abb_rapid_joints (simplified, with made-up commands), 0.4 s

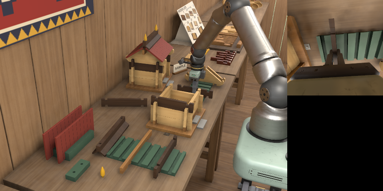R joints 46 44 1 97 -1 38 -45, 422 -389 47, 0 0 -100, -1 -100 0, 11. Torso joints 532. Base. Camera 78 1155 787, 34 -83 -45, -92 -38 1
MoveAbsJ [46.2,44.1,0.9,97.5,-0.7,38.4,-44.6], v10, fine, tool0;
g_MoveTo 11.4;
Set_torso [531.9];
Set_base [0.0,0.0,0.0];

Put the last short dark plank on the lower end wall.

MoveAbsJ [42.6,32.5,1.0,102.2,-0.6,45.3,-40.9], v300, fine, tool0;
g_MoveTo 0.4;
